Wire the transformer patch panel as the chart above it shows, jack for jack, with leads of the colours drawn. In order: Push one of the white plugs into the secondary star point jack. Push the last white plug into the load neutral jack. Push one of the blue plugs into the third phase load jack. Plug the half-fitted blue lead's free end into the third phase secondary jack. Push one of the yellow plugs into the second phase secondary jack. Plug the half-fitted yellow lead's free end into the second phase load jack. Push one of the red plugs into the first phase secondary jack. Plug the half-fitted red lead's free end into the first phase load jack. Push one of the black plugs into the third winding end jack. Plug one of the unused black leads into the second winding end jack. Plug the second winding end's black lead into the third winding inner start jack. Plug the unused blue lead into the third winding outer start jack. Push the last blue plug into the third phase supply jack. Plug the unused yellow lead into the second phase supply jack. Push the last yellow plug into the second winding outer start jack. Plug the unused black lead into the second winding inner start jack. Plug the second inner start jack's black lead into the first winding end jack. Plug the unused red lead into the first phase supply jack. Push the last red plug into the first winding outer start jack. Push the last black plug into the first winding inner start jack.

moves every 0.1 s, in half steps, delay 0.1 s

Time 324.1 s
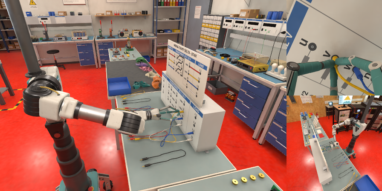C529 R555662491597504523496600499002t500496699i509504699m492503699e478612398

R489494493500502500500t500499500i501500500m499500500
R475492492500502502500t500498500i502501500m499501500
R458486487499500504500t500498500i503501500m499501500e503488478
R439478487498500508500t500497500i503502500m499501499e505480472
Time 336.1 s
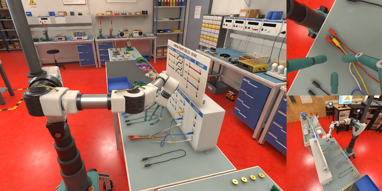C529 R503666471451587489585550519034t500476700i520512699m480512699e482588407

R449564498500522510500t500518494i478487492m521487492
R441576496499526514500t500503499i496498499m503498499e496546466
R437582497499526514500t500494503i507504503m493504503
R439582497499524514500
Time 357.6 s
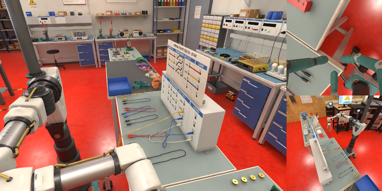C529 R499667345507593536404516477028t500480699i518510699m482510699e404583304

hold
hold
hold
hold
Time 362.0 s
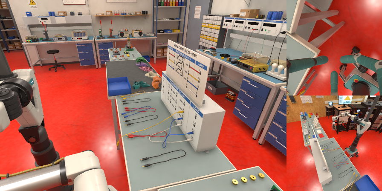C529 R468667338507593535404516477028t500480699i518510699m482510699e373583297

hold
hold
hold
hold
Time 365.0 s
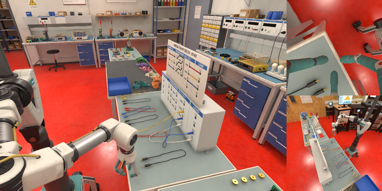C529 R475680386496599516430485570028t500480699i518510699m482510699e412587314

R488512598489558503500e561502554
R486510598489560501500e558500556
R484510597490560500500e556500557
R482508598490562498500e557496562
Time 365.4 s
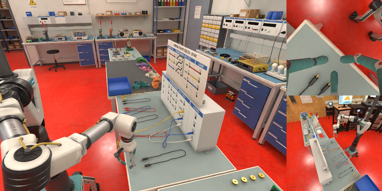C529 R474683401497599510456489589028t500480699i518510699m482510699e422587323

R478508598490562498500e554496563
R474508597493562496500e551500566
R470506594495560495500e546496563
R469506591498560493500e542498562
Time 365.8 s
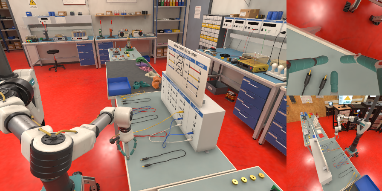C529 R471684417501600505489495599028t500480699i518510699m482510699e432586334

R466506588498560493500e541498566
R464504588500558492500e537498565
R462504585500558492500e536494569
R459504582502556490500e533496568
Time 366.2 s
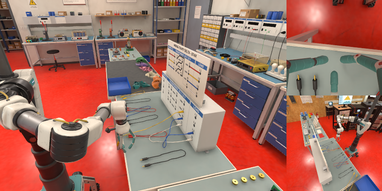C529 R466686431506600502522497597028t500480699i518510699m482510699e439586346

R458504578504556491500e529494565
R456502576506552491500e525496564
R455502571506552491500e522498559
R456502567508550492500e520496561
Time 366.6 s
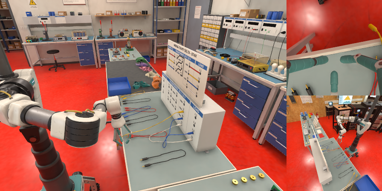C529 R460687444511599500551494586028t500480699i518510699m482510699e445585358

R455502563509548490500e518494560
R456502559510546492500e515492555
R455500555510542492500e513496557
R456500551510540492500e511498548
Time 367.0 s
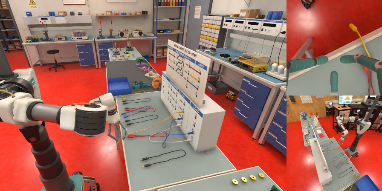C529 R454687454517599501572487568028t500480699i518510699m482510699e448584369

R457502547510538494500e509498546
R460502544512536495500e507494545
R461502540511532497500e506494543
R464500536511530497500e504492540
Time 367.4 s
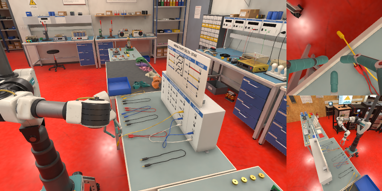C529 R448688462521598502585481550028t500480699i518510699m482510699e450583378

R466500531509528496500e503496536
R468500527509524496500e502496532
R471500524507522498500e502500525
R474500520507518498500e501500521
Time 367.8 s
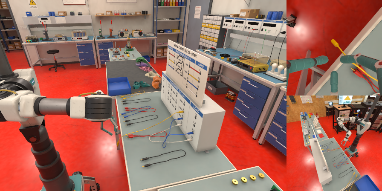C529 R443688468523597504591477534028t500480699i518510699m482510699e451582385

R479498519506516500500e501496521
R482500516504512499500e501500513
R487498511504510499500e500500506
R490498508e500500502
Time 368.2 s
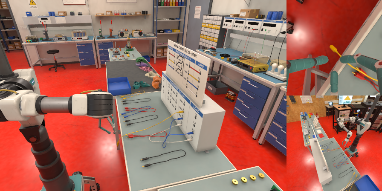C529 R439688471524597505594475525028t500480699i518510699m482510699e451582389

R493498504502504499500e500498502
hold
hold
R498498501
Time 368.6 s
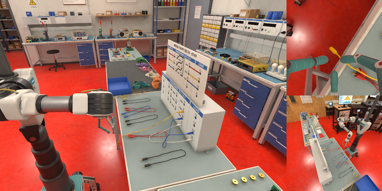C529 R438688472525597506594474521028t500480699i518510699m482510699e451582390

hold
hold
R492526500501500488500
R486552497502500476500
R479580495503498464500
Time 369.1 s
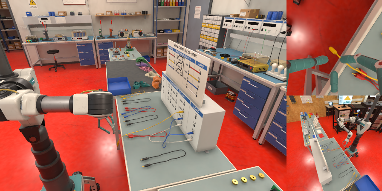C529 R438690472528596506593471521028t500480699i518510699m482510699e451582390

R476590496504498458500e487630536
R478594497504498458500e474660520
R484590498503500462500e464666503
R500576500503500470500e462638488
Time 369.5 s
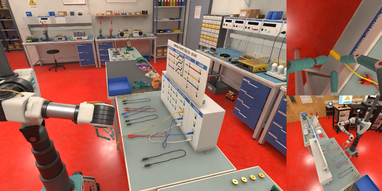C529 R437704471548587508585451521028t500480699i518510699m482510699e449601397

R514560503503500480500e467604477
R526542504e475570469
R530528505e484542473
R528516505e492518482
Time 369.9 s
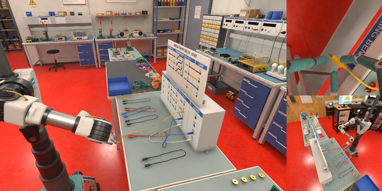C529 R440714471557582509579442521028t500480699i518510699m482510699e444620395

R523510506e499504489
R515504506
R507502504
hold
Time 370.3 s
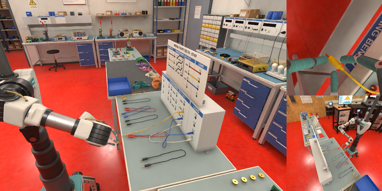C529 R444716472558581509579442521028t500480699i518510699m482510699e443623392

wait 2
R501500502
R504502501
R504504501
R504504501
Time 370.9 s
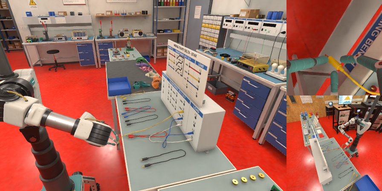C529 R444716472557581509579442521028t500480699i518510699m482510699e443623392

hold
hold
hold
hold
Ri492495500m508495500
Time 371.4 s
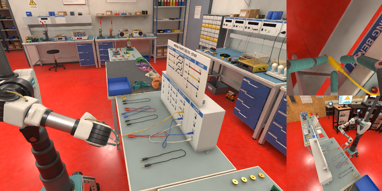C529 R445717472557581509579442521028t500480699i518510699m482510699e443623392

hold
hold
Ri496498500m504498500
Ri494499499m506498499
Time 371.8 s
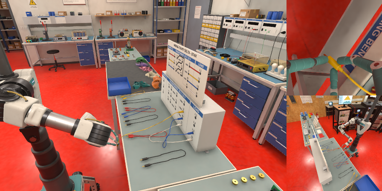C529 R445717472557581509579442521019t500480699i512506700m488506700e443623392

Ri492498499m509498499
Ri491498498m510499498
Ri489498497m512499497
Ri488499495m513499496
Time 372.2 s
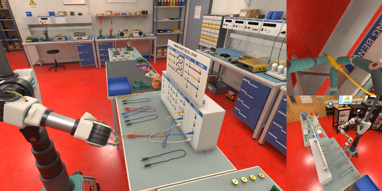C529 R445717472557581509579442521017t500480699i511505701m489505701e443623392

hold
hold
hold
Ri479489490m519490491
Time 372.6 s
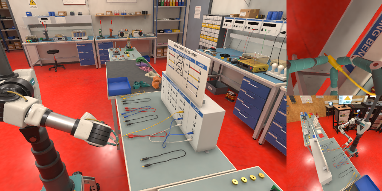C529 R445717472557581509579442521017t500480699i511506700m490505701e443623392

Ri478488489m520489490
R498498501i479491491m520492491
Ri480498493m520499493
Ri481499494
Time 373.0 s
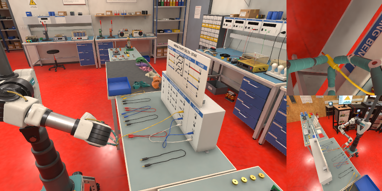C529 R445717472557581509579442521016t500479700i510499698m489499698e443623392

Ri481499494m519500494
Rt500499500
hold
hold
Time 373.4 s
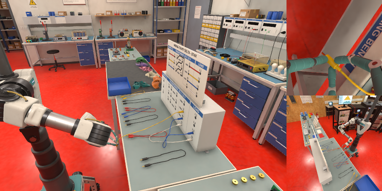C529 R445717472557581509579442521015t500479700i511501698m490501699e443623392

Ri477492489m522493490
Ri476492489m523492489
hold
Ri477496491m523496491
